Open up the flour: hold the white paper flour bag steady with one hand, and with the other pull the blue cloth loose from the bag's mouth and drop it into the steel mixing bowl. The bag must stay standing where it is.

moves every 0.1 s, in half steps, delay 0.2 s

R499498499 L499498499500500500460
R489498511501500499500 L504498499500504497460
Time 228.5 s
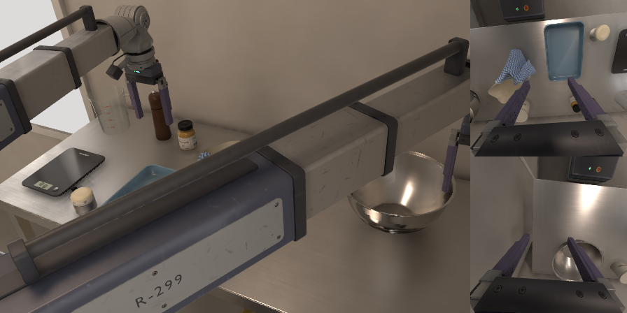C535 R594640410500600500412500548080e574578395 L440640499500600500412500548080e431578475

R471498531501498496500 L516498499500510492460
R447498554503498492500 L528496498500516483460
R424496574506496489500 L538494499500522477468
R408496584507496487500 L545492498503526475500
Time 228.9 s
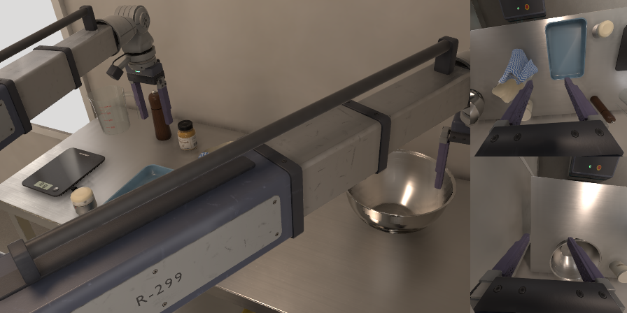C535 R591640414502600501412501548080e571578397 L442640498503600500415503552062e431578475

R398494585507496487500 L550488499505528473500
R397494581509496489500 L551486498506528472500
R396494576511494489500 L550482499506528472500
R393492574511494489500 L548480498507528470500
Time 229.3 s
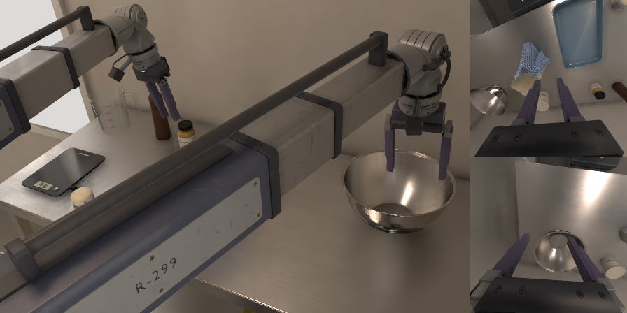C535 R572640430510599505411507546080e552578407 L452639498521598500427516567034e429578475

R390492568511494489500 L548476498509526472500
R386490564513494490500 L547474499512524472500
R383490558514494492500 L545472501512524472500
R380488555516492493500 L544468502513524470500
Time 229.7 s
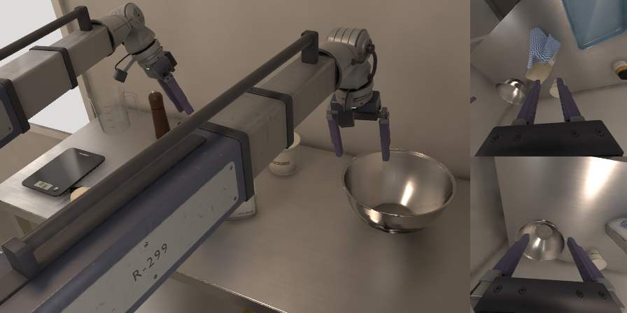C535 R551639445518598513410511543080e528578415 L462635498539592499445524580034e428578475

R379488551517492495500 L544466502515522472500
R376488545517492495500 L542464503516520471500
R376486537517492497500 L540460503517518472500
R372486532517492497500 L538458505517518472500
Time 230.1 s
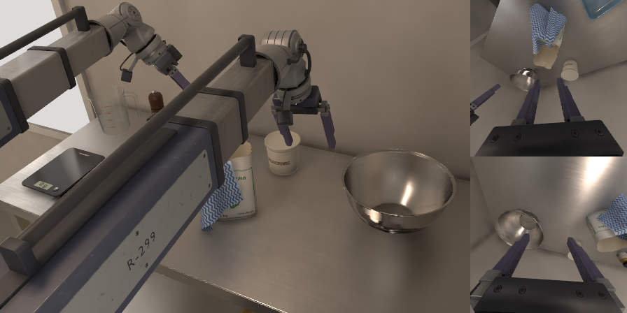C535 R526637456522595524409511539080e505578417 L471630499556583500464525590034e427578475

R371484528518492499500 L538454505520518472500
R370484524518492499500 L537454506520516472500
R371482517518490502500 L532452507520514472500
R368482511520490503500 L530450507523512472500
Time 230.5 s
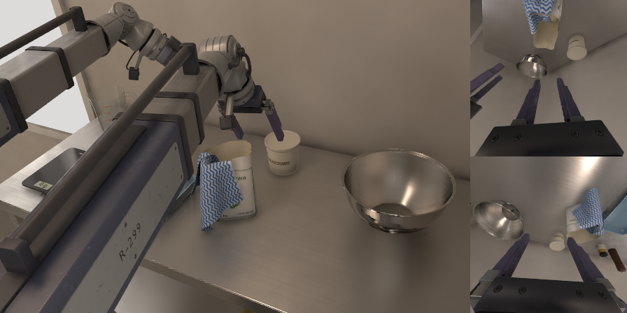C535 R500634462522590537407508536080e483578415 L479622500571570502480518596034e426578476

R368482503518490504500 L528448509523510472500
R387484499515490504500 L524454507522508476500
R415486496513492504500 L515462507516506482500
R451490498 L510476504509504489500
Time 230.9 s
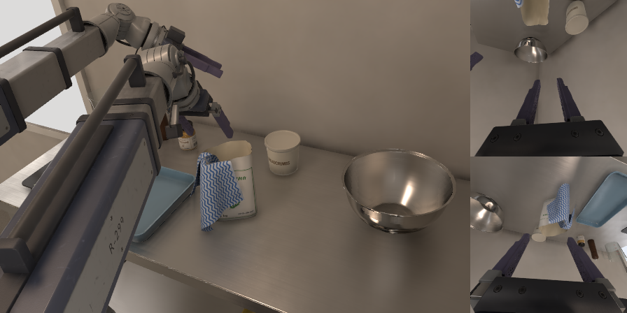C535 R474631464518585549405503530080e464578409 L485612502583555505490506599034e424578475

R479494498503498503500 L504488501
L503494500501500499500
R501498499
hold
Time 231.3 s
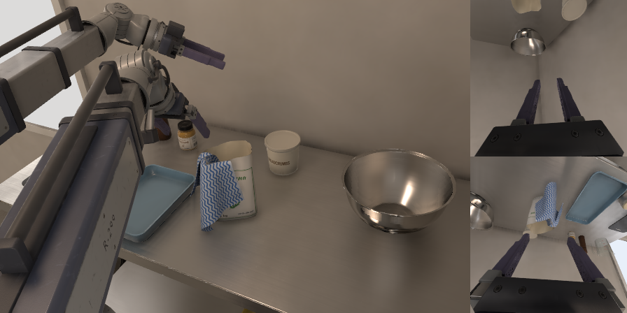C535 R465630464515583553404500528080e455578405 L486609503587549506493500600034e424578476

hold
hold
L500498497
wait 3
L501500499
R501504499e500508497 L501506499e500508500
R501514499e500518497 L501514499e500518500
R501528499e500530497 L500526497e499530499
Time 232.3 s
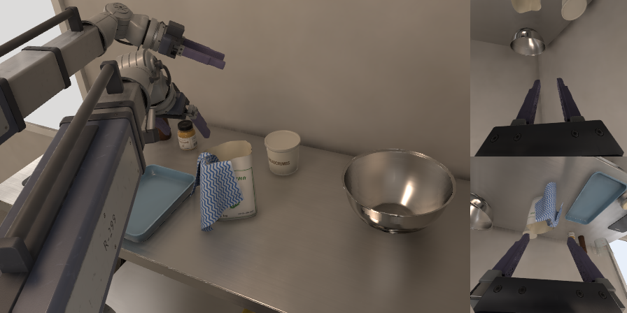C535 R465630464515583553404500528080e456577405 L486609503587549506493500600034e424577475

R500538497e500540500 L500538497e500540500
R500550497e500546503 L500550500e503546500
R500558500e501548507 L500558500e504548501
R500558500501500499500e501548507 L501556499e504548501
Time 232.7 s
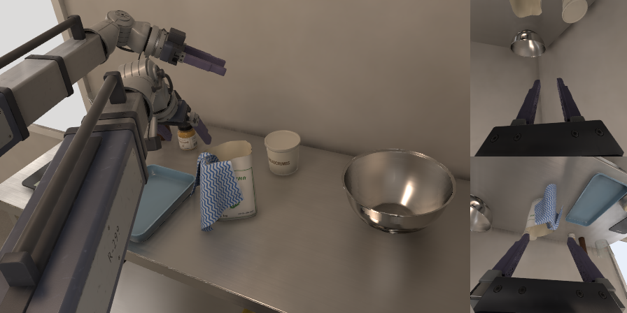C535 R465635464515583553404500528080e456583405 L486614503587549506493500600034e424583475

R501556499e500548503 L501554499e503548500
R500552497e500546500 L501550499e500546500
R500554497e501548501 L500552497e500548500
R500554500e501548501 L500552497e500548500
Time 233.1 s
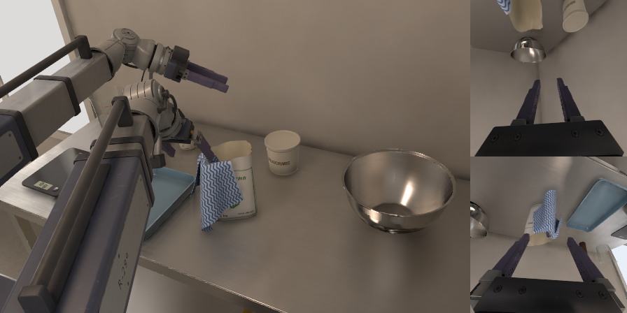C535 R465646464515584552404500528080e456593406 L486624503586551506493500600034e424593475

R500554500e501548501 L500550500e500548500
R501552499e500548500 L500548500e500548500
R500554497e500548500 L500550500e500548500
R500554497e501548501 L500552497e501548499
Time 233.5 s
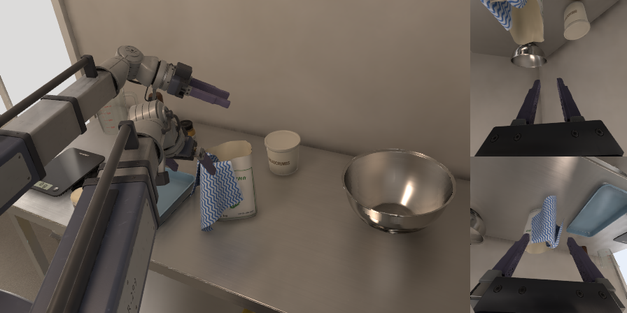C535 R465656464515584552404500528080e456603406 L486635503586551506493500600034e424603475

R500554500e501548501 L501552499e503548500
R500554500e501548501 L501550499e500548500
R501552499e500548500 L501550499e500548500
R501554499e500548500 L499550499e500548500
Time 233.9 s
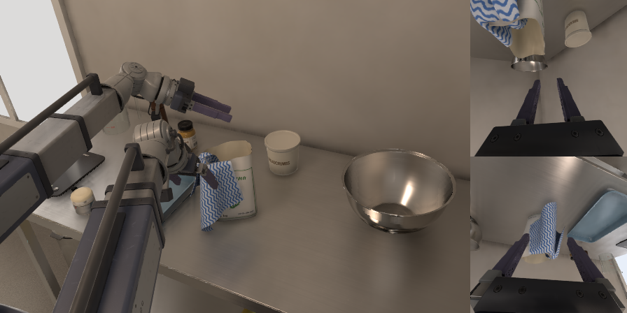C535 R465665463515584552404500528080e456613406 L486644503586551506493500600034e424613475

R501550499e501548499 L499548499e500548500
R500544500e500548494 L500540500e497548500
R499532499e499538493 L501530499e497538500
R499516499e499520496 L501516499e500520500
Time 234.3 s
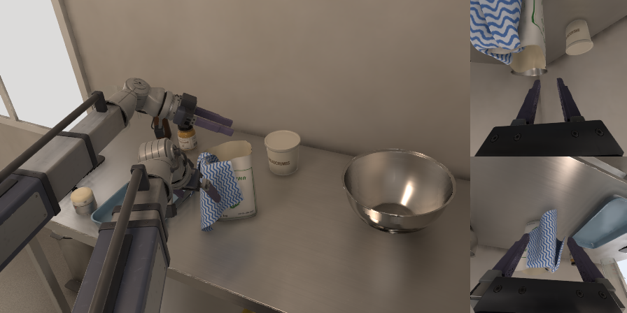C535 R465675464515584552404500528080e456623406 L486654503586550506493500600034e424623475

hold
hold
R503500506499500501500 L500504500500500503500
R506506511494500503500 L500512500500500508500
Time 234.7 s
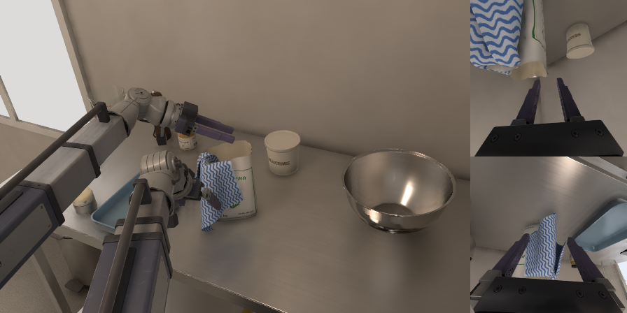C535 R465680463516583553404500528080e456628405 L486659503587549506493500600034e424628475

R508510520490500504500 L501522499498500513500
R508514526487500504500 L504528499498500516500
R510514530487500504500 L504530499500500517500
R510514530487500504500 L503532500500500520500
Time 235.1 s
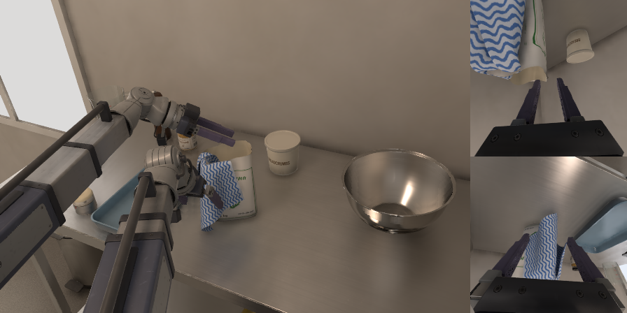C535 R466681466514586549404500528080e457628409 L487662503584554506493500600034e425628476

R510512530486500503500 L503530500498500518500
R508512528484498504500 L504528499498500518472
R508510523487500504500 L504522499500500514500
R507506516491500503500 L503514497500500511500
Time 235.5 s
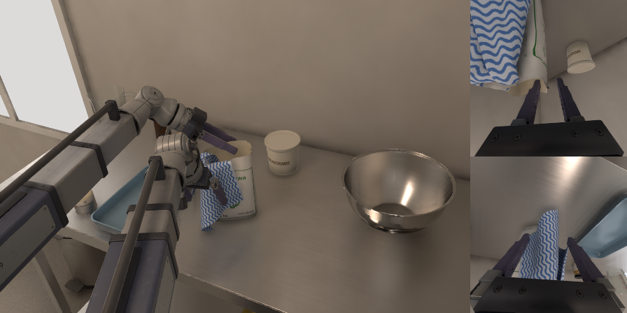C535 R468684473512591541404500528080e459628420 L487668503576564505493500600034e429628476

L500508497
hold
hold
R500498500500500500460
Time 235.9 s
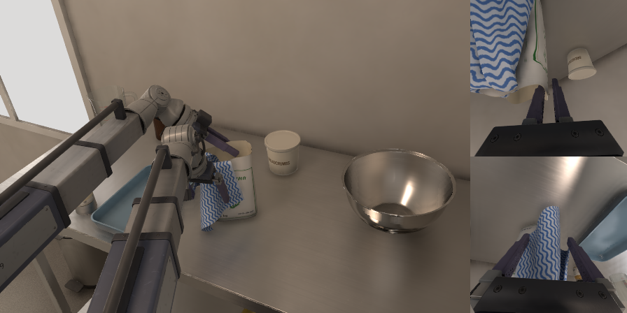C535 R469686476510593536404500527080e461628428 L488671503572569505493500600010e433628476

R500498500500500500460
R500498500500500500460
hold
R500498500500500500460
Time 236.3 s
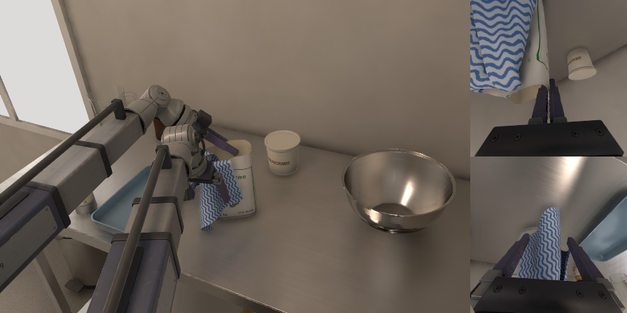C535 R469686476510593536404500527075e461628428 L488671503572569505493500600003e433628476

R501498499500500500460
R500498497500500500460
R500498497500500500490
R500498500500500500490
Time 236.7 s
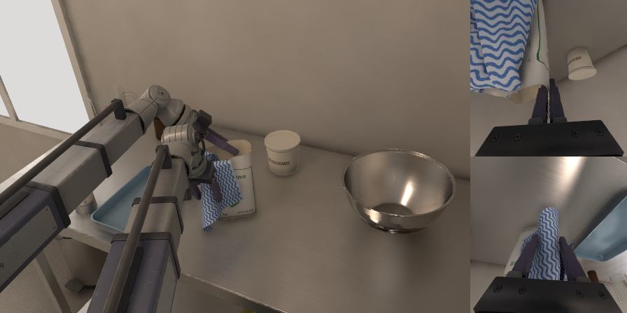C535 R469686476510593536404500527040e461628428 L488671503572569505493500600003e433628476

R500498500500500500490
R500498500500500500490
R500498497500500500490
R501498499500500500490
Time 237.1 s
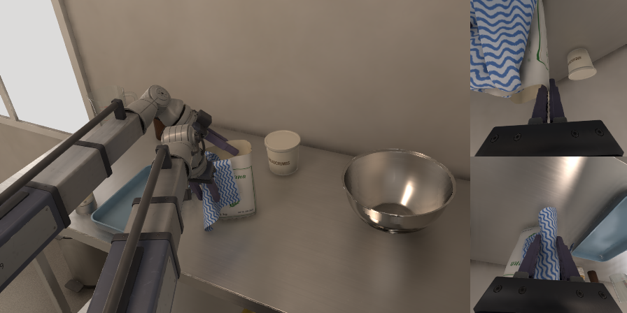C535 R469686476510593536404500527027e461628428 L488671503572569505493500600003e433628476

R501498499500500500490
R500498500500500500494
R499498499500500500494
hold
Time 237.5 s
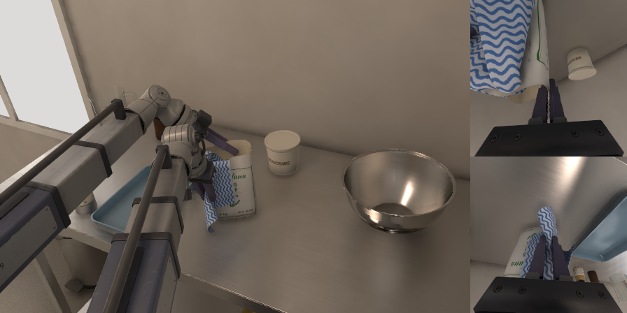C535 R469686476510593536404500527007e461628428 L488671503572569505493500600003e433628476

hold
hold
hold
hold
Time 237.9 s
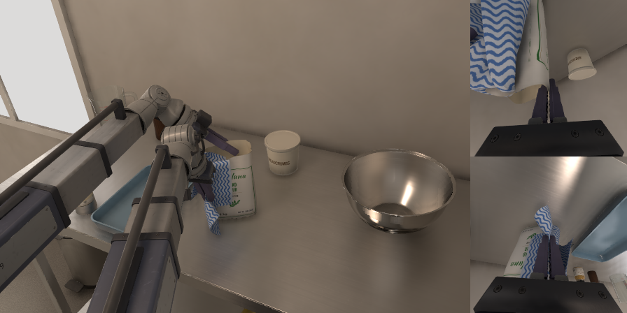C535 R469686476510593536404500527003e461628428 L488671503572569505493500600003e433628476

hold
hold
hold
hold
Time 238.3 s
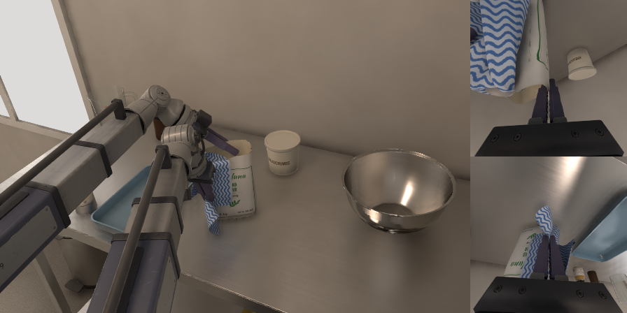C535 R469686476510593536404500527003e461628428 L488671503572569505493500600003e433628476

hold
hold
hold
hold
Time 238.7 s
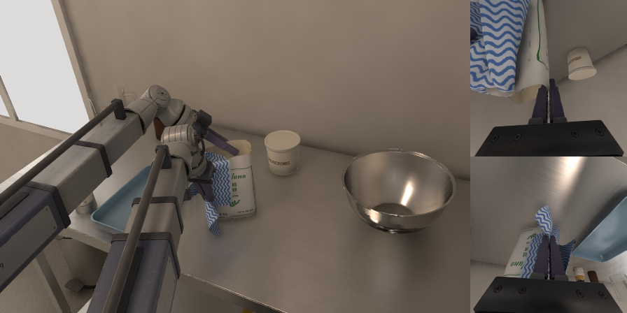C535 R469686476510593536404500527003e461628428 L488671503572569505493500600003e433628476

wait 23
R501492499509500497500
R500482497518500496500
R499470496527500493500
R499460496533500491500
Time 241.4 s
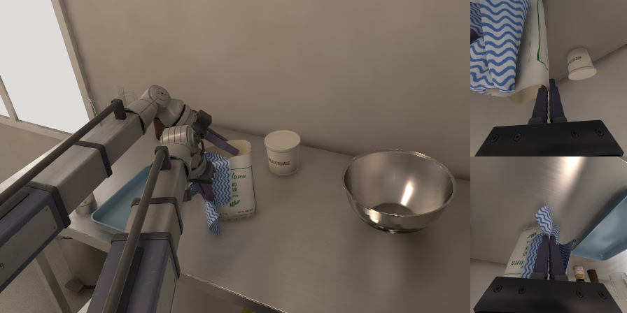C535 R469685476511592539404500527003e461628428 L488671503572569505493500600003e433628476

R497450497537502489500
R500444497540502489500
R500438497540502489500
R501434499538502488500
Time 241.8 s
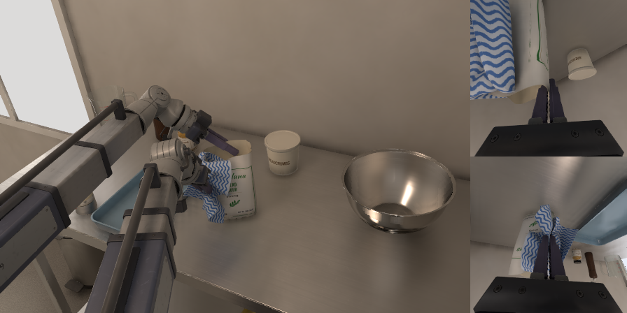C535 R468677475517579559404500528003e458628415 L488671503572569505493500600003e433628476

R501430499538504488500
R506426500538504488500
R511422500538506488500
R514420500537508486500
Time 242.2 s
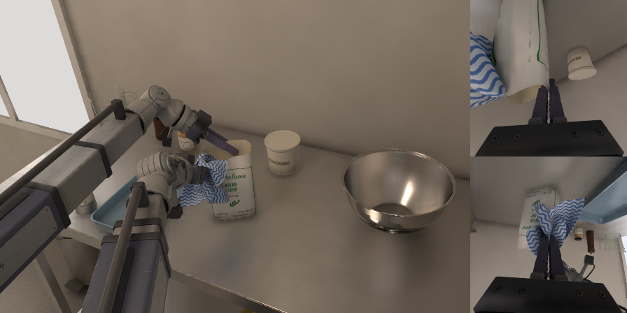C535 R469665475524559577405500530003e455628403 L488671503572569505493500600003e433628476

R521418499537510486500
R531418495537512486500
R551422487534516486500
R568430481528518486500
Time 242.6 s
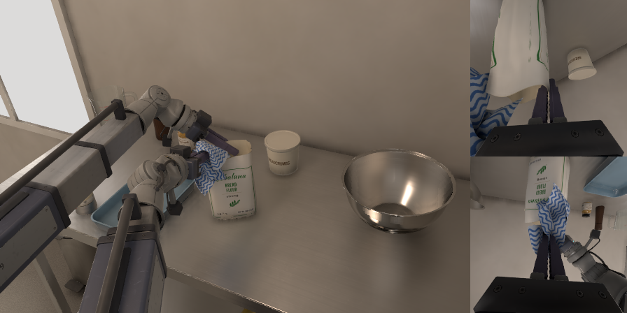C535 R472650475533535588406500535003e453628396 L488671503572569505493500600003e433628476

R584444477523520489500
R592458474517522492500
R597470473511522494500
R592480474507522496500
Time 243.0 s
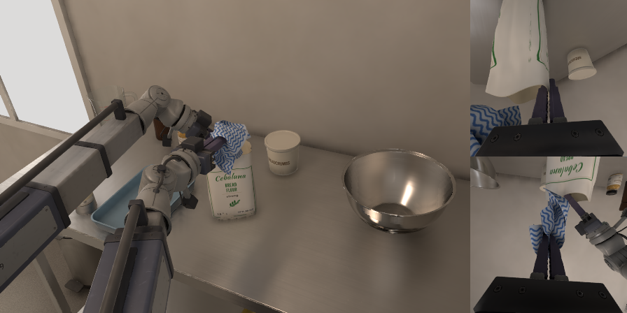C535 R486638472545516588411500546003e456628392 L488671503572569505493500600003e433628476

R577488478503516497500
R554492484501512499500
R528494489
hold
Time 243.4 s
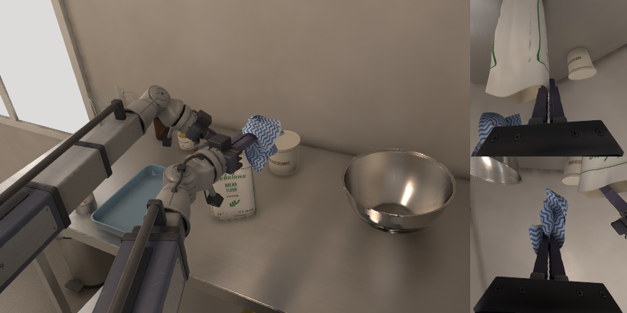C535 R503635468556511582418500557003e464628391 L488671503572569505493500600003e433628476

hold
hold
R500498500
hold
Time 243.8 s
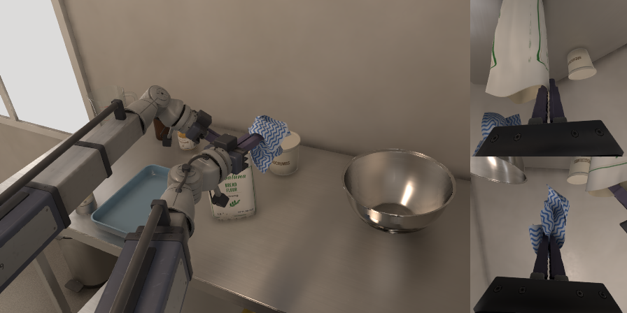C535 R505635467558511581419500558003e466628391 L488671503572569505493500600003e433628476

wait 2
R524498496500502500500
R554498495500504500500
R586500494499506501500
R610502496499508501500
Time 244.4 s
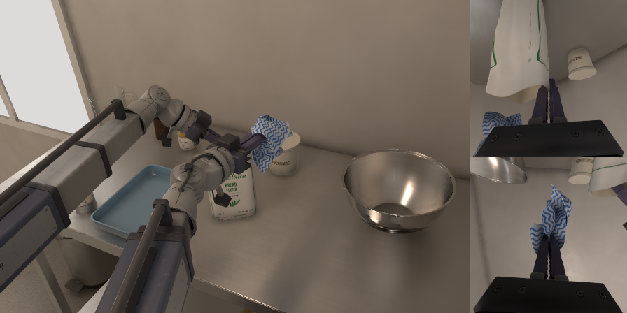C535 R508635467559511580419500559003e467628391 L488671503572569505493500600003e433628476

R622506496496510501500
R624508499496508501500
R622510499496506504500
R623512500494506506500
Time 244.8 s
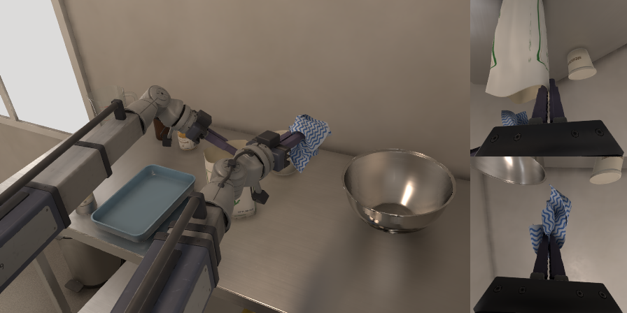C535 R530636466563513577422500563003e481628394 L488671503572569505493500600003e433628476

R620520503491506506500
R619526507489506508500
R613538510486504514500
R602552513481502518500
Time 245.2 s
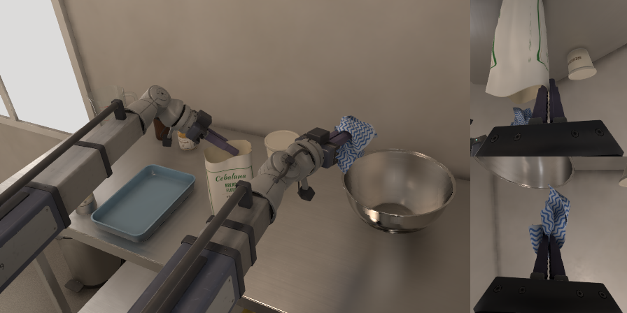C535 R555639467565518574425500566003e500628398 L488671503572569505493500600003e433628476

R586572514473500524500
R568588515467498529500
R545594512463496533500
R525592509461496535500
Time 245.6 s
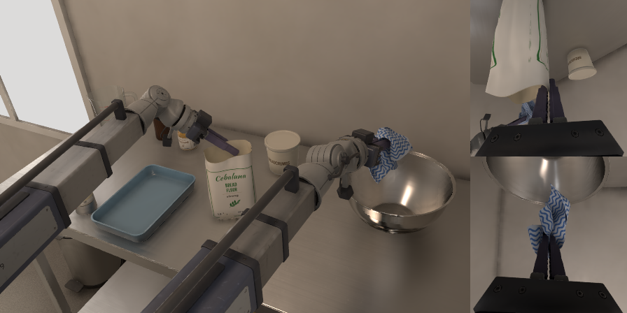C535 R574651470562538569425500567003e519628405 L488671503572569505493500600003e433628476

R513588504460498533500
R506584503460498533500
R504576501460498533500
R503566500463498533500
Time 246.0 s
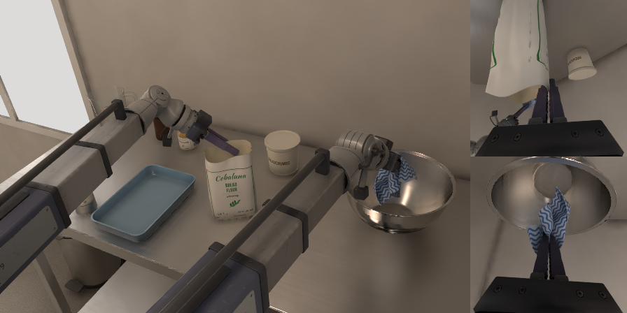C535 R580670472549567556424501565003e533628415 L488671503572569505493500600003e433628476

R501550499469500528500
R500532500477500520540
R499514499487500510540
R499504499496500504540
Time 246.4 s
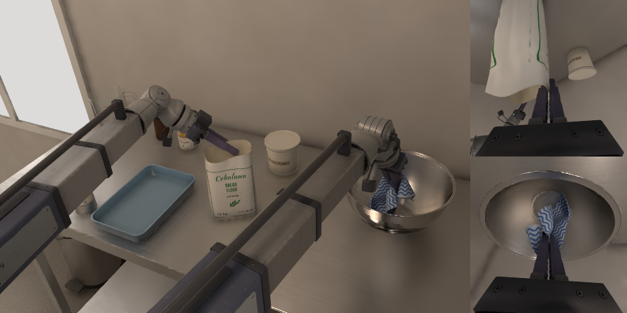C535 R580682472532587538423500564003e544628427 L488671503572569505493500600003e433628476

R499498499499500501540
R499496499500500500540
R499496499500500500540
R500496497500500500533
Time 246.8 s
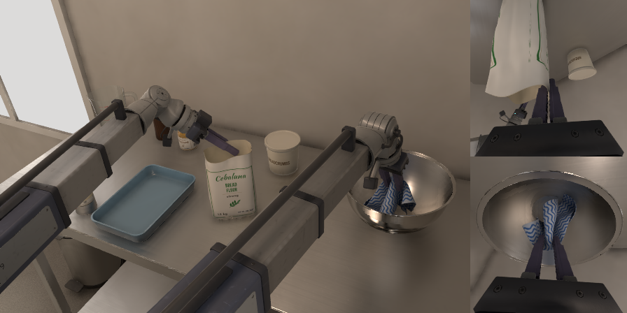C535 R580684473530589535423500564023e547628430 L488671503572569505493500600003e433628476

hold
hold
hold
L500496500500500500525
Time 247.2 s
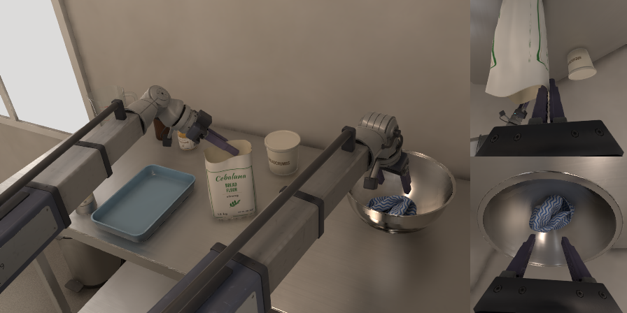C535 R580684472530589535423500564059e547628430 L488671503572569505493500600003e433628476

hold
hold
hold
hold
hold
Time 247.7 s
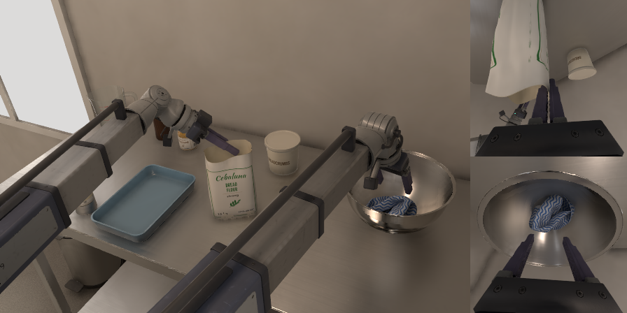C535 R580684472530589535423500564060e547628430 L488671503572569505493500600003e433628477

hold
hold
hold
hold
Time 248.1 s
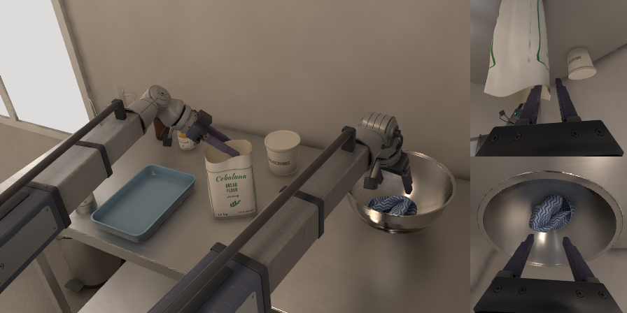C535 R580684472530589535423500564060e547628430 L488671503572569505493500600028e433628477

R500494500 L499494499
R500484500e500486503 L499484499e500486500
R499470499e499472501 L499470499e500472500
R499456499e499460499 L500456497e500460500
R499444499e496454496 L500444497e497454500
R499434499e493452493 L499434499e493452498
